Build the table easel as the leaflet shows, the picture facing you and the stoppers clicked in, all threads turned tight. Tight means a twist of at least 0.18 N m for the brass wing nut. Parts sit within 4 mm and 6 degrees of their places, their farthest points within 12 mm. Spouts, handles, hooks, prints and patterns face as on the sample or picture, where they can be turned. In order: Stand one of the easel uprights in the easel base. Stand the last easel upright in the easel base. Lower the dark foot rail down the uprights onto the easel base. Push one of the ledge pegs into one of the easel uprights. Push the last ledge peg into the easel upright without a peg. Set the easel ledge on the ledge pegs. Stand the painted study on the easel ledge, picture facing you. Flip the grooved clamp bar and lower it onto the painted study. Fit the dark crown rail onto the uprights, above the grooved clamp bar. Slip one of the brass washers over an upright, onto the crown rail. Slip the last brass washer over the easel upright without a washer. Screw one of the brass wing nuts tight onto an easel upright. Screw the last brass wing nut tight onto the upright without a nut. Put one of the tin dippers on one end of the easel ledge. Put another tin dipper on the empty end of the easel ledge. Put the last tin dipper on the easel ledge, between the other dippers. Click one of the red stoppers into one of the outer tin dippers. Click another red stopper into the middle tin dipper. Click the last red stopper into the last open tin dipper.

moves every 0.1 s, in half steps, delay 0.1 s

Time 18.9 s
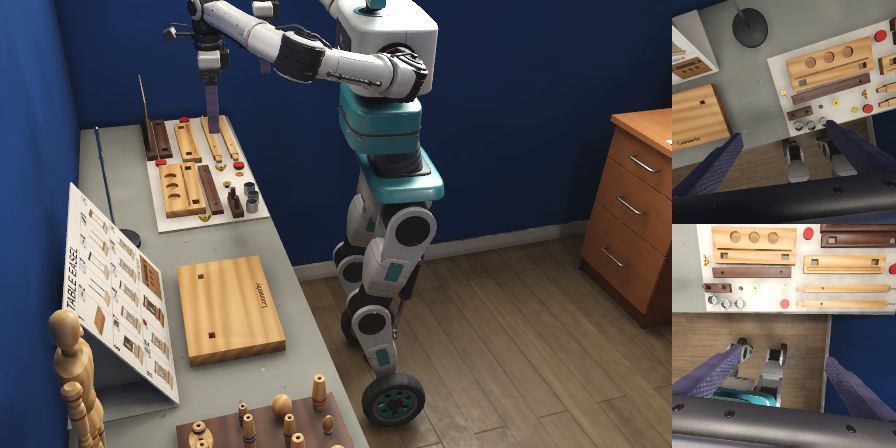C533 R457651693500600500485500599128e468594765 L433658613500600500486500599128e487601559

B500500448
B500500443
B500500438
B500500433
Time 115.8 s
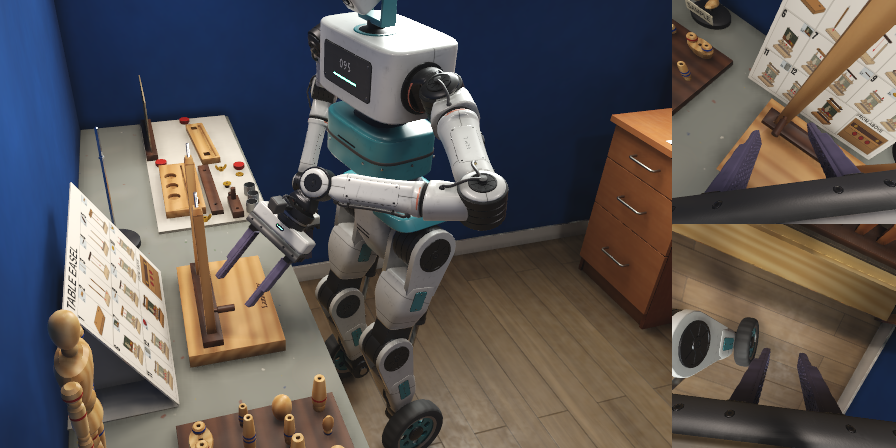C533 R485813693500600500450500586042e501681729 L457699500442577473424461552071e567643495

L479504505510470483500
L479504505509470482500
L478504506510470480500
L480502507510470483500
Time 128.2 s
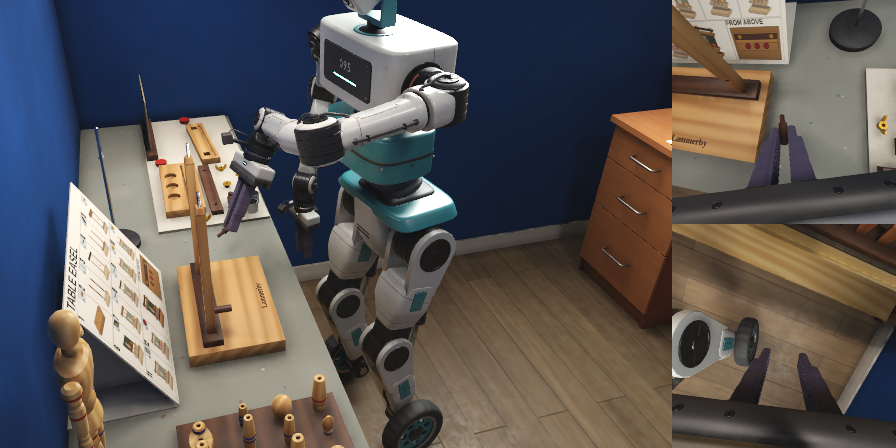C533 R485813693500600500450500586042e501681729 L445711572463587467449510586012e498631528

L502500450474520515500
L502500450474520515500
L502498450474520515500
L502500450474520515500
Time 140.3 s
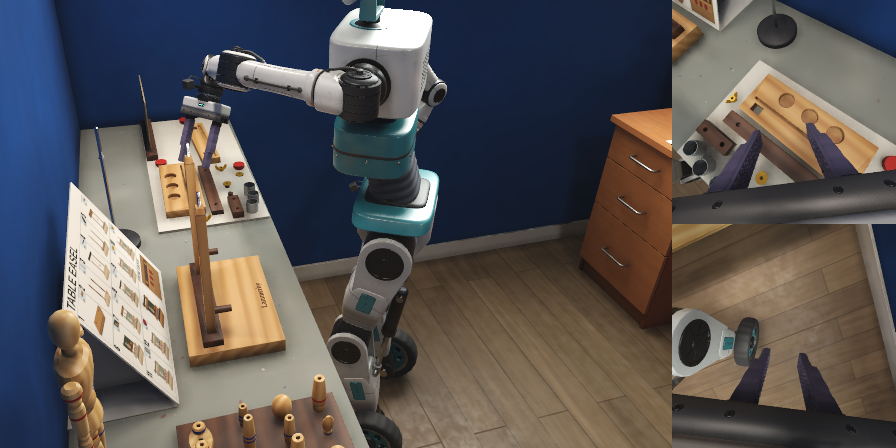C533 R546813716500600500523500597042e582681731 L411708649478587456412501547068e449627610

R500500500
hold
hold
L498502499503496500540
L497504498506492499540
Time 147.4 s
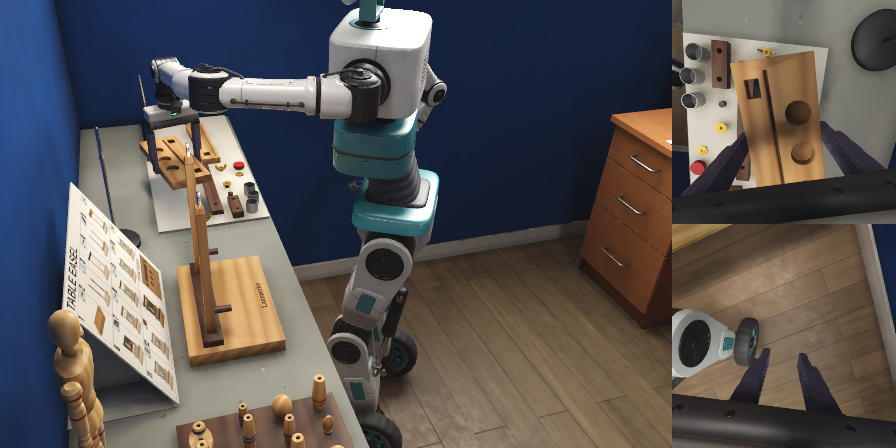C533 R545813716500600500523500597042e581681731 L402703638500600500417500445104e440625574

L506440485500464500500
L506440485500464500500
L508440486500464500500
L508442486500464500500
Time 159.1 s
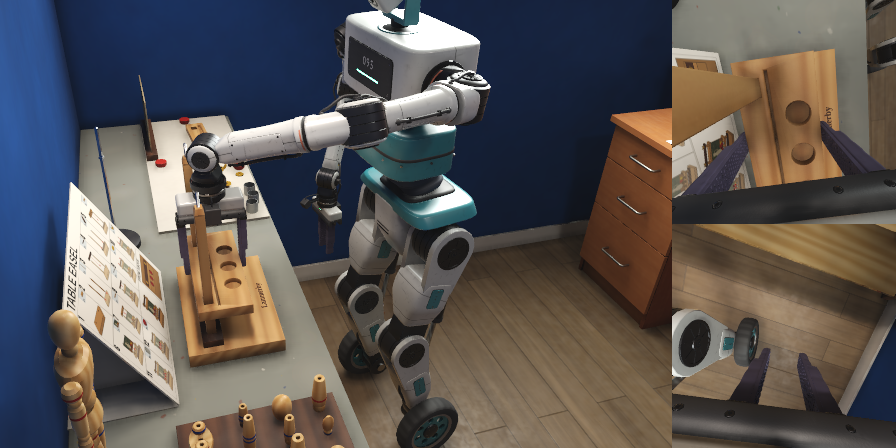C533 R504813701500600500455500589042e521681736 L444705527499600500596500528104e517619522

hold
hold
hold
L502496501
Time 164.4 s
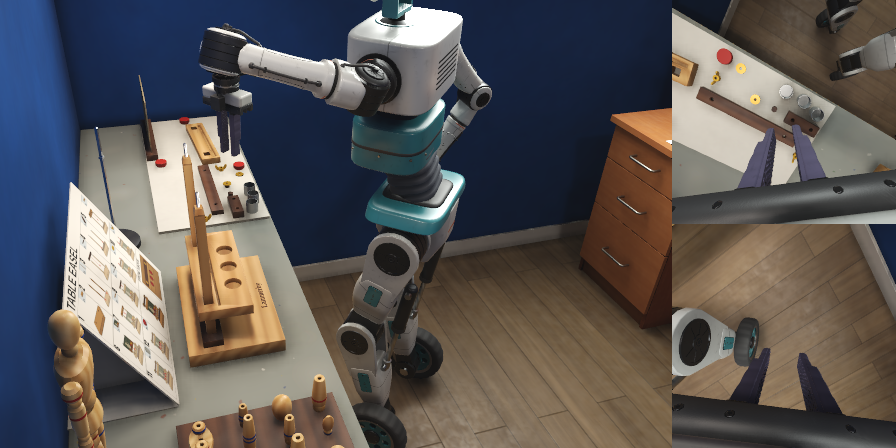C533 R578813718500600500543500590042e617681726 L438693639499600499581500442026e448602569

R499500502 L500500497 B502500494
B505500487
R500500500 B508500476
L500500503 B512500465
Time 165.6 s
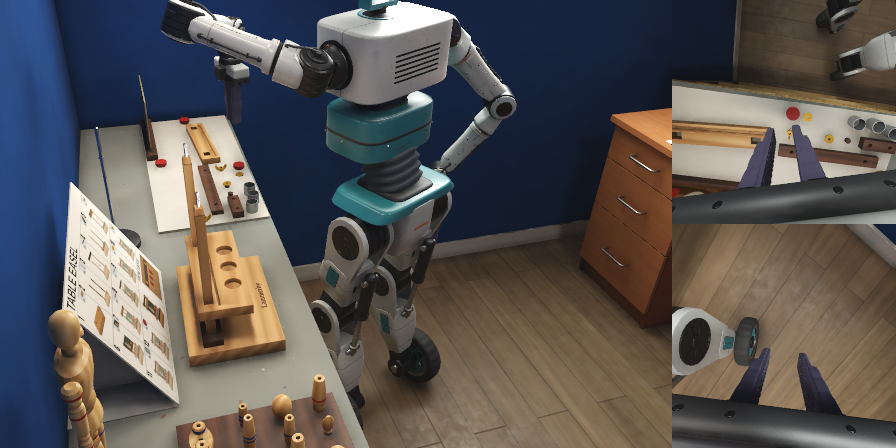C533 R594813714500600500574500568042e633681707 L435693695499600500553500415026e418603626

B526498426
B524498429
B522499434
B520499441
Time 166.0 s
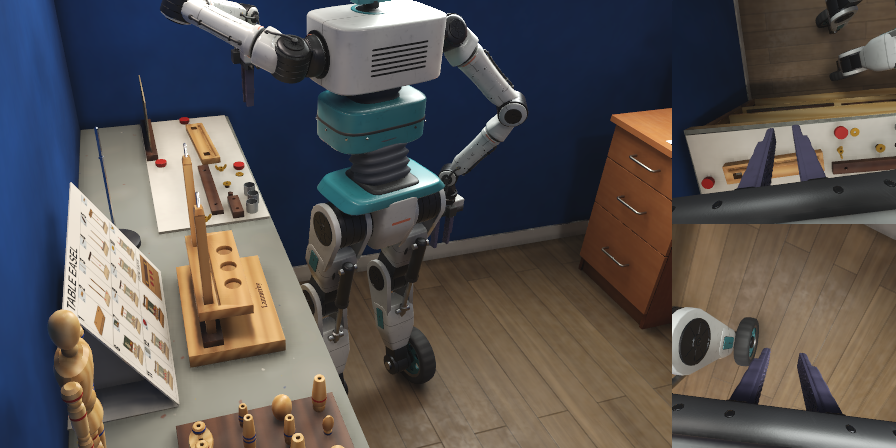C533 R602813710500600500587500549042e638681694 L443693728499600500532500405026e410603665

B518499448
B515499457
R499500502 B511500468
L498500499 B507500478
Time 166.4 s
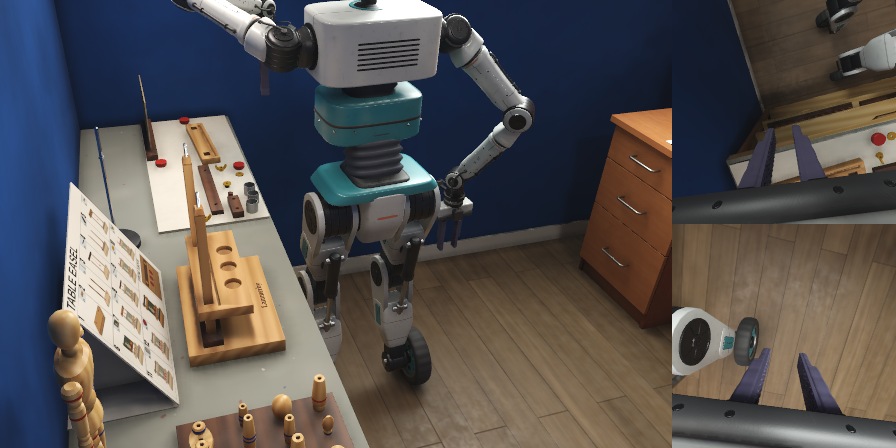C533 R607813706500600500594500534042e640681685 L453693750499600500517500401026e410603693

B503500489
L498500499
hold
hold
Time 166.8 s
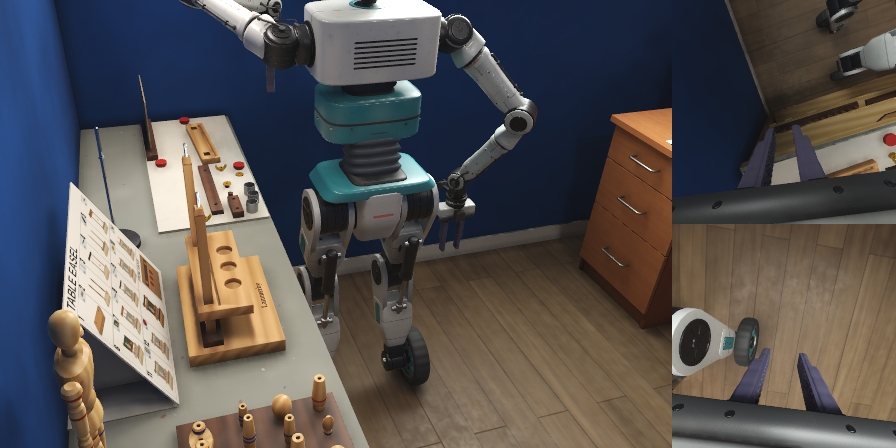C533 R608813705500600500595500530042e640681682 L456693755499600500512500401026e411603699

L500500500
hold
hold
L491496498500504500500
L481490496500510500500
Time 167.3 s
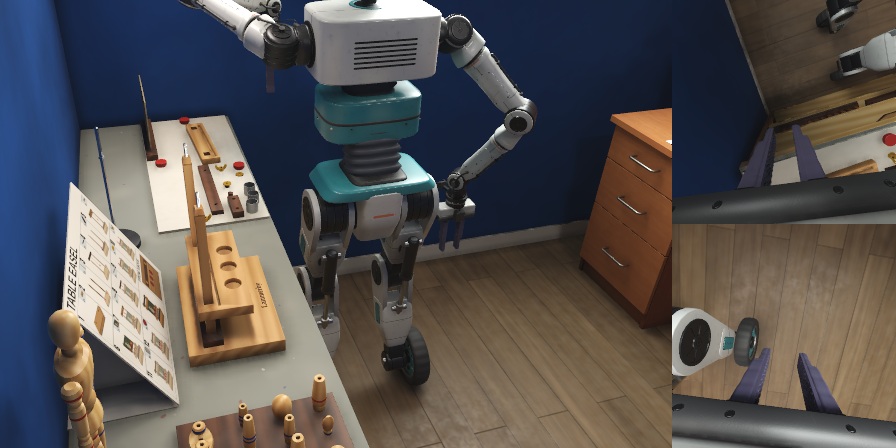C533 R608813705500600500595500530042e640681682 L456693754499600500512500401026e411603699

L464480491500516500500
L449472488500524500500
L437466484500530500500
L427462481498534499500
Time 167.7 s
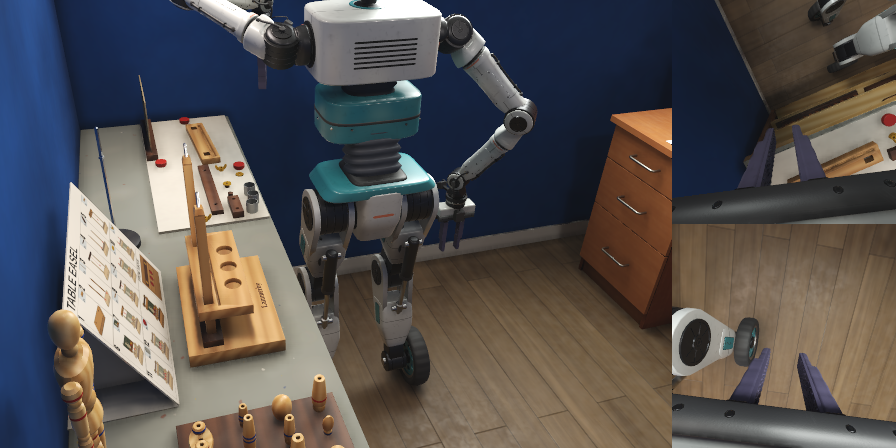C533 R608813705500600500595500530042e640681682 L448689753499600501500501400026e407603693

L423462480498536499500
L421466482500536500500
L420472481499536502500
L417482478499536502500e483510453
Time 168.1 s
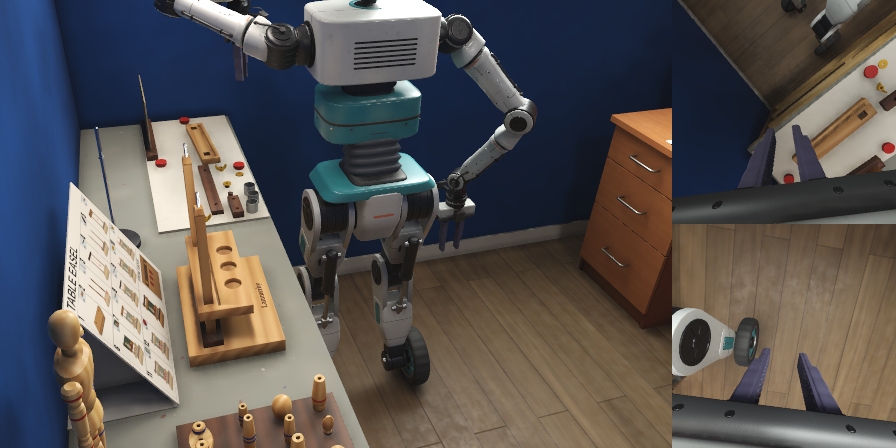C533 R608813705500600500595500530042e640681682 L431681748500600500473501404026e400605680

L412490478500536500500e484512454
L409496475499536502500e486516455
L408500477499536502500e488518462
L408500477499536502500e491518466
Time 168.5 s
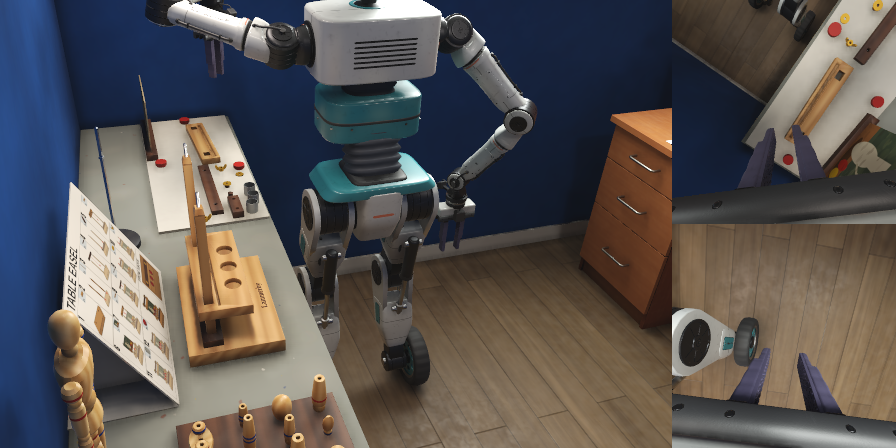C533 R608813705500600500595500530042e640681682 L412678743500600500448500415026e397608669

L408502477502536501500e492516467
L409502475502538501500
L408500477499538502500
L408500477499536502500
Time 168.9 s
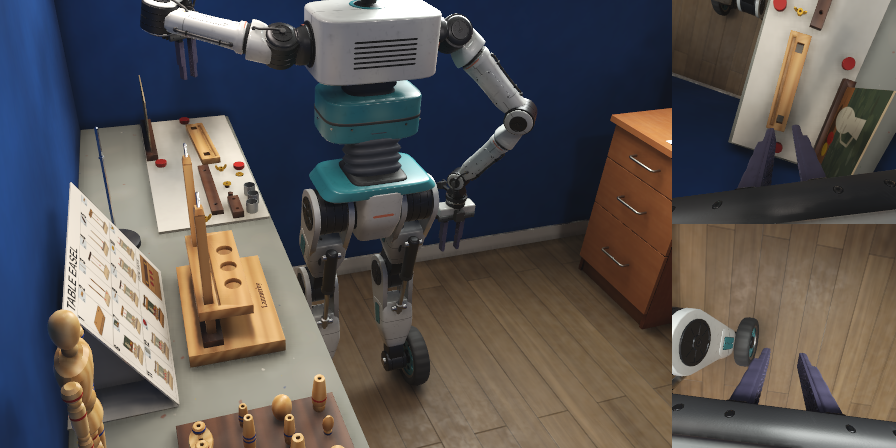C533 R608813705500600500595500530042e640681682 L392678737500600501426501432026e395612662

L409500475499536502500
L409500475500536503500
L418500479502532501500
L431500482500528500500
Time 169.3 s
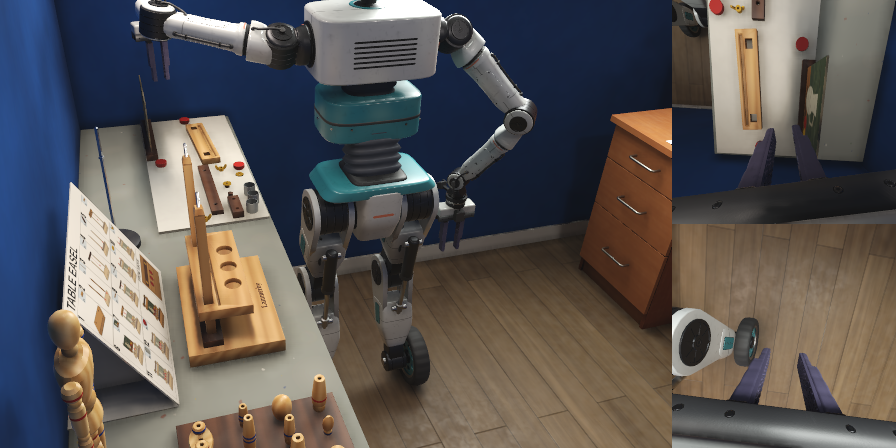C533 R608813705500600500595500530042e640681682 L371678732500600500411500455026e395614660

L452500487499520502500
L470500493500512503500
L487500498500506503500
L496500499
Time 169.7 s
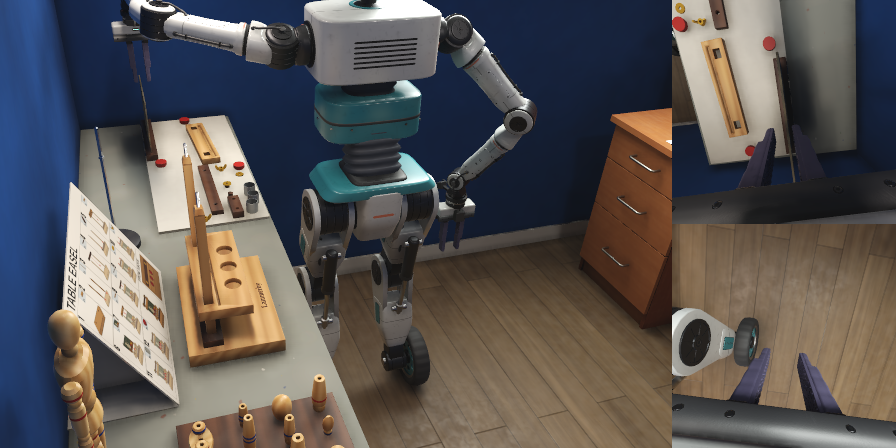C533 R608813705500600500595500530042e640681682 L360678729500600500405500469026e395614662

hold
hold
L500504500
L500510500
L501520498
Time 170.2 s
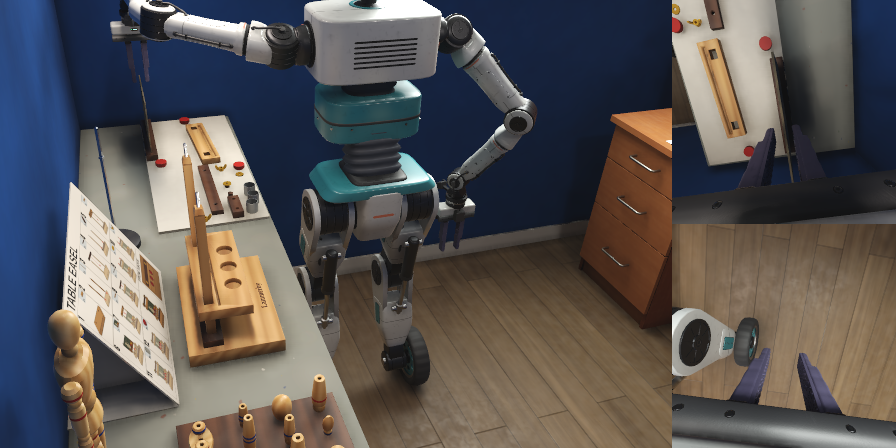C533 R608813705500600500595500530042e640681682 L359679729499600500405499470026e395614662

L501528498
L498534499e499502502
L498538499
L500536500
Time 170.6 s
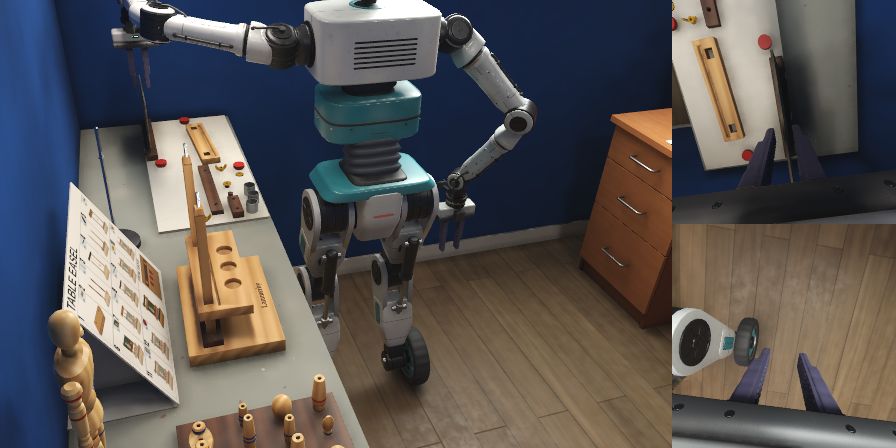C533 R608813705500600500595500530042e640681682 L359685728499600500405499470026e394615662

L501532498
L501522498
L501512498498500499500
L500506500
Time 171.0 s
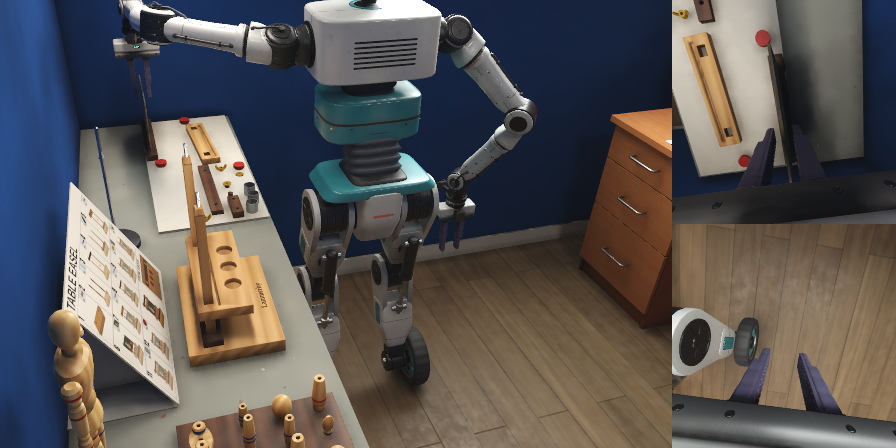C533 R608813705500600500595500530042e640681682 L359691728499600500405499470026e394617662

hold
hold
L500498500502500501474
hold
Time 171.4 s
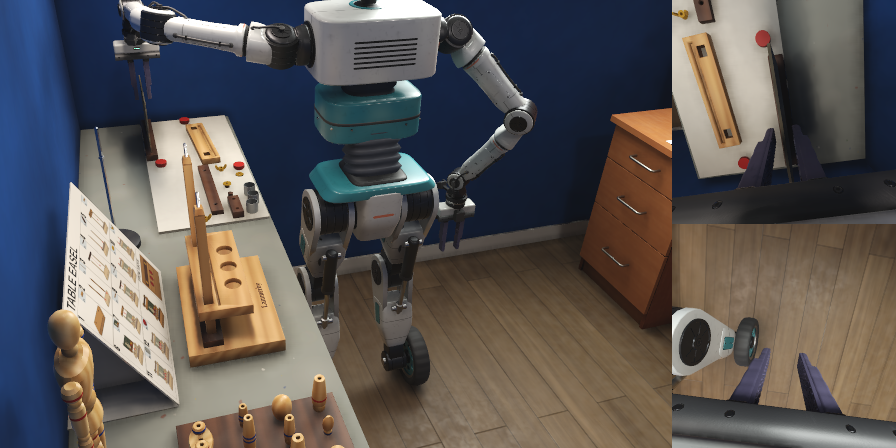C533 R608813705500600500595500530042e640681682 L359692728500600499405500470026e394617662

L500500500
hold
hold
hold
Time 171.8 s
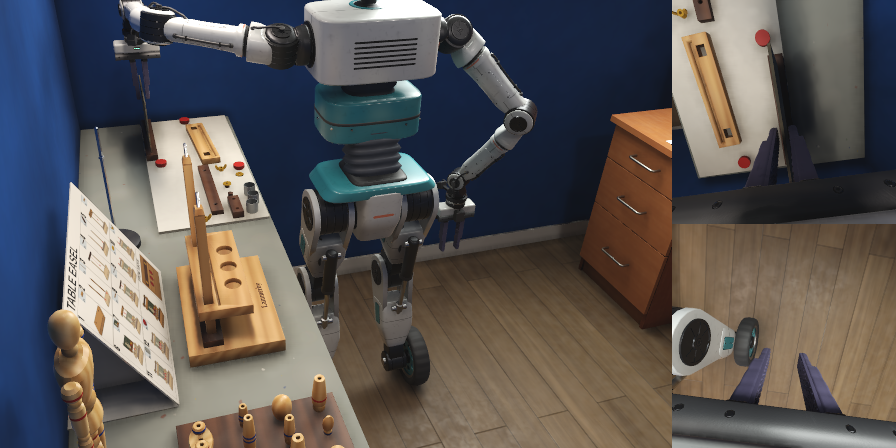C533 R608813705500600500595500530042e640681682 L359692728499600500405499470005e394617662

hold
L500498500
L500492500
L500484500
L500476500
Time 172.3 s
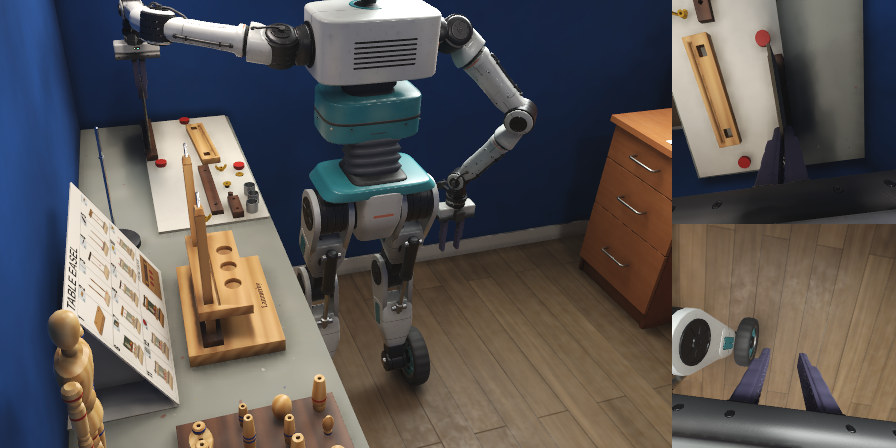C533 R608813705500600500595500530042e640681682 L359691728499600500405499470003e394617662

L500468500
L500460500
L508454499498506499500
L518456499498512499500
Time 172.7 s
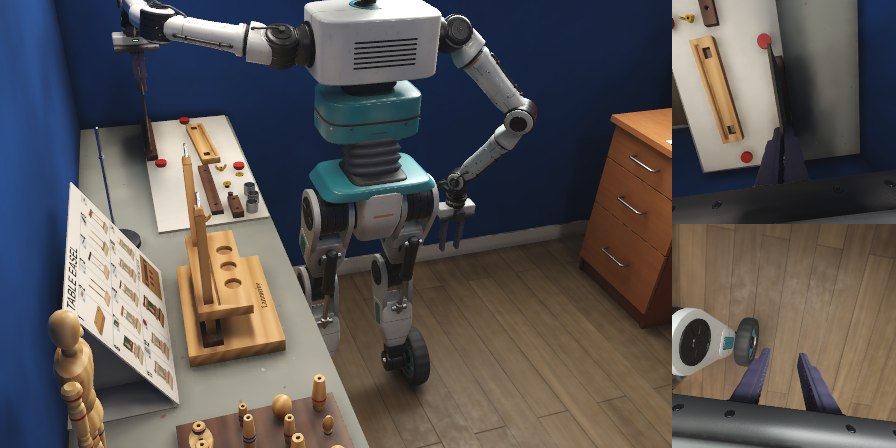C533 R608813705500600500595500530042e640681682 L359685728499600500405499470003e394616661

L531462498500518500500
L542470494500526500500
L552476491500532500500
L559480491501534498500
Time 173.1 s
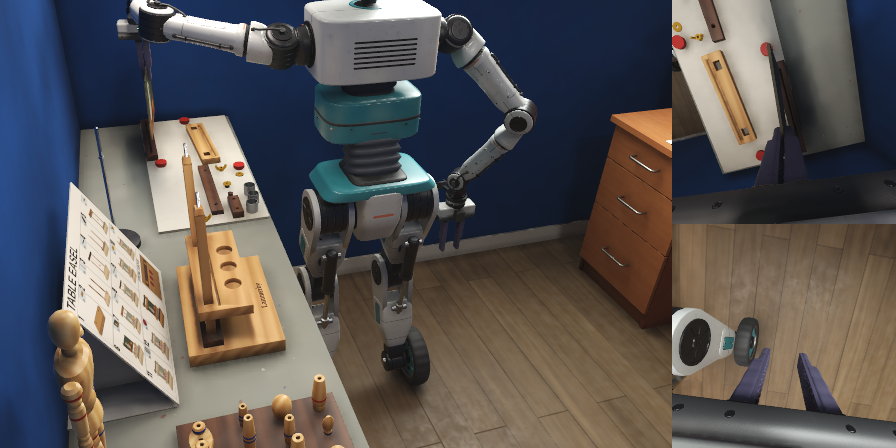C533 R608813705500600500595500530042e640681682 L366676727499600500401499484003e394614658

L560480492500536497500
L560480492498536499500
L560480492498536499500
L559480491500536497500
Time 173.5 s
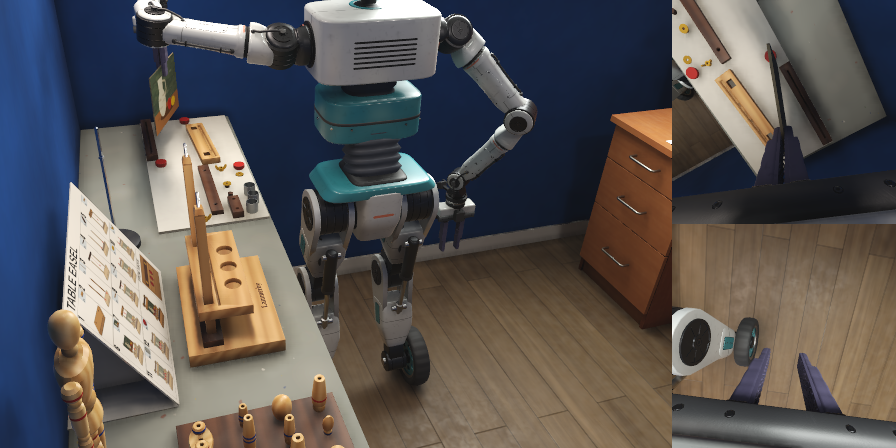C533 R608813705500600500595500530042e640681682 L379672726499600500401499511003e394616653

L559482491500534497500e501496488
L559482494501534498500e502492491
L559480494500536500500
L559480491498536499500
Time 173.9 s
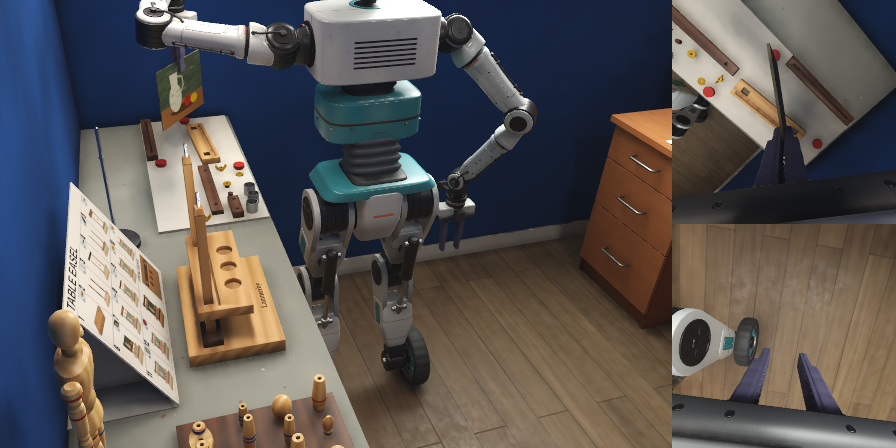C533 R608812705500600500595500530042e640681682 L392668724500600500407500538003e395615650

L559480491498536499500
L560480492498536499500
L560480492501536498500
L559480494501536498500
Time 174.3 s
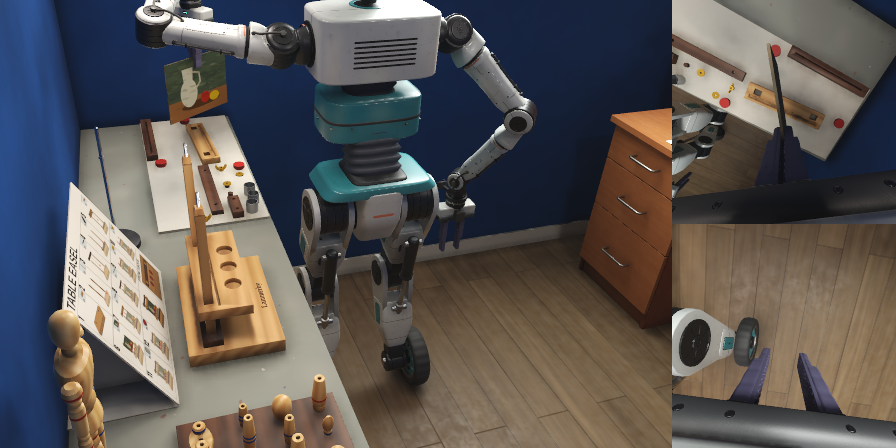C533 R608813705500600500595500530042e640681682 L405663722499600499422500562003e395614650

L558480493500536500500
L558480493498534499500
L553482492498530499500
L545486493500528500500
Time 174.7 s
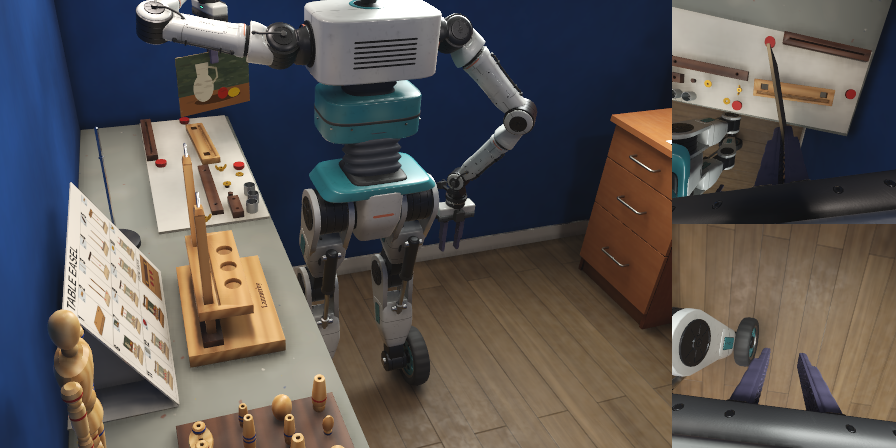C533 R608813705500600500595500530042e640681682 L417660721499600500439500579003e395612652

L531490495501520498500
L520494497500510497500
L508496499498504499500e502490501
L502498501500502500500
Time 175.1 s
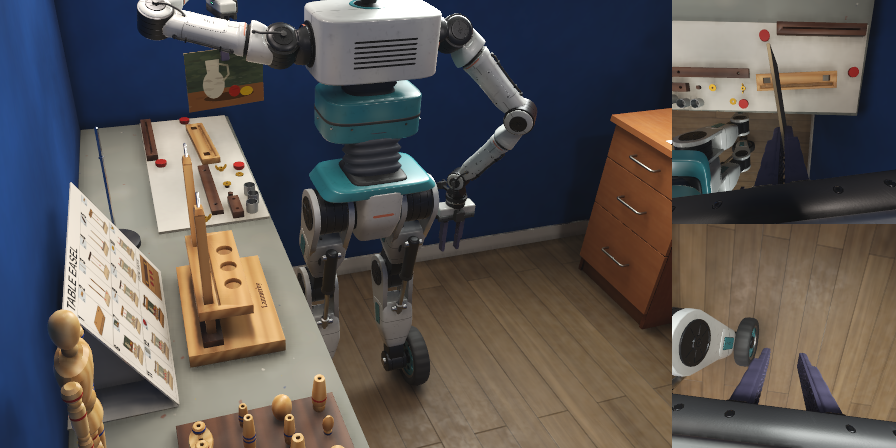C533 R608813705500600500595500530042e640681682 L426657720500600500455500589003e395610654

hold
hold
B500500501
B500500507
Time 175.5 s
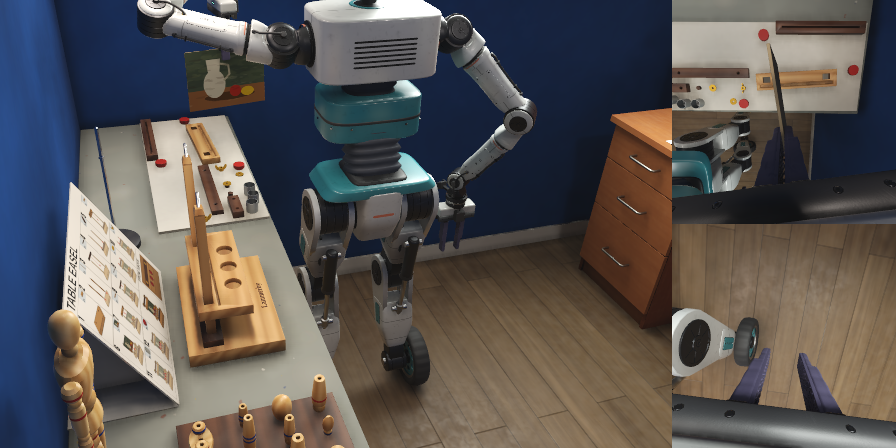C533 R608813705500600500595500530042e640681682 L426657720500600500456500590003e395609654

B500500516
B500500518
hold
B499500506
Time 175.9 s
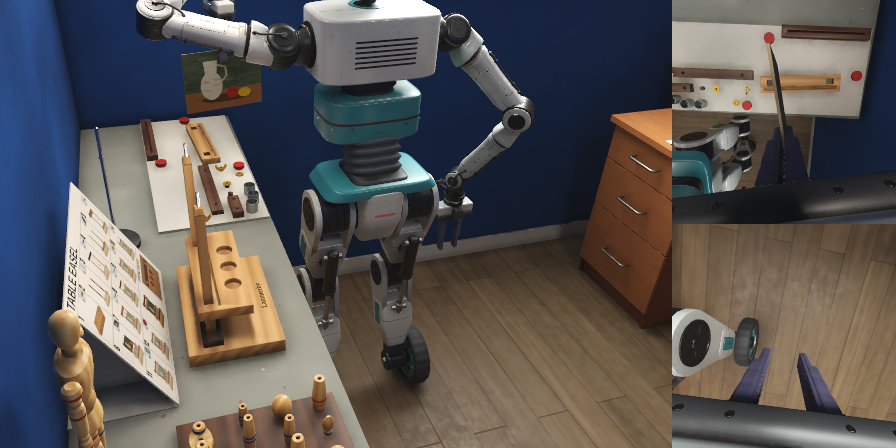C533 R606813708500600500594500534042e639681686 L424657716500600500452500588003e396609649

B498500511
L501500498 B497500519
B497500527
B496500534
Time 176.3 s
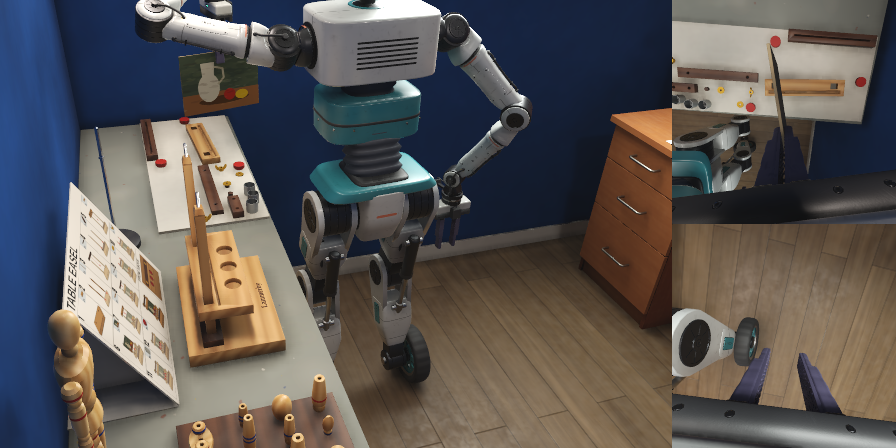C533 R605813709500600500593500536042e639681689 L423657712500600500450500587003e397609643

R499500502 L498498499 B495500541
L500498497 B493500548
B493499554
B492499559
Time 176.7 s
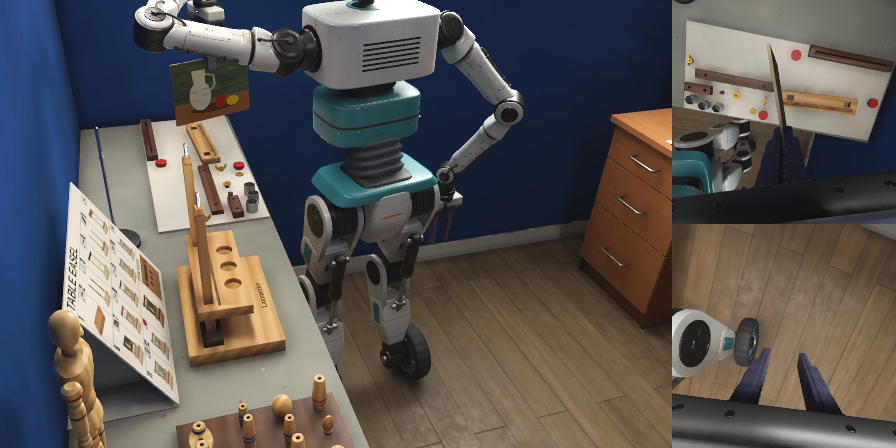C533 R599813716500600500588500548042e635681700 L418657695500600500439500579003e401609624

B492500564
B491500569
L500500497 B490499573
B490499576
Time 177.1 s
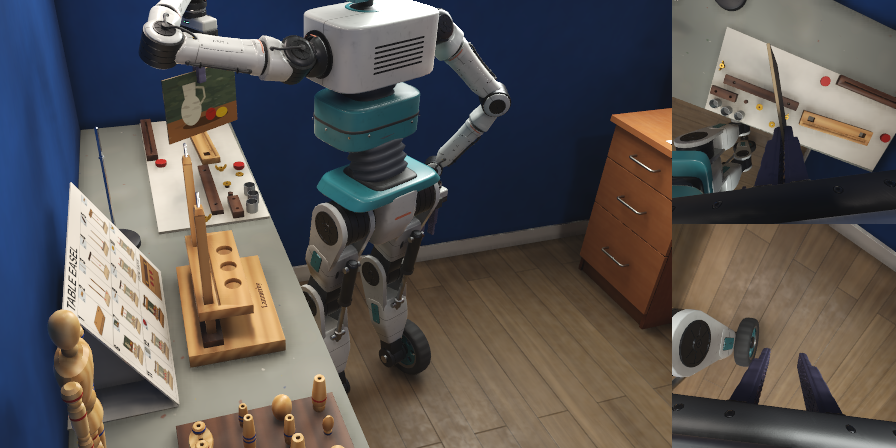C533 R589813725500600500576500564042e627681716 L415657668500600500424500565003e413609596

B490499578
R499500502 B490499580
B489499581
B489499581
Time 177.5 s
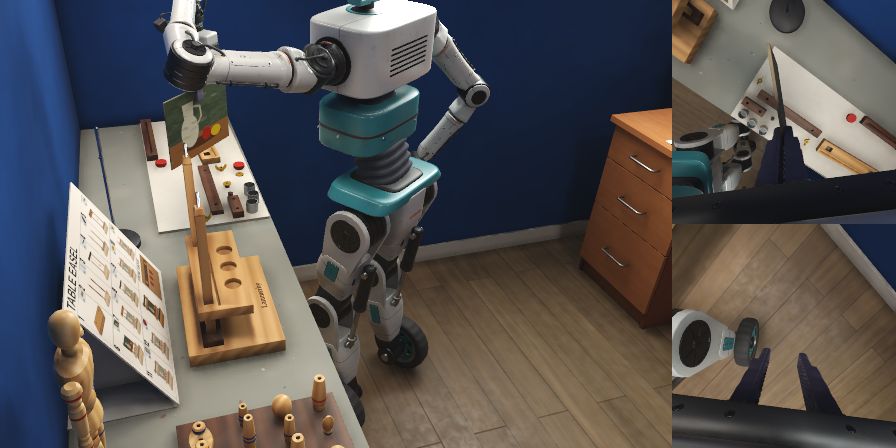C533 R574813733500600500559500581042e614681734 L420657636500600500411500545003e435609565

B489500581
B490500580
B490499577
B490499574
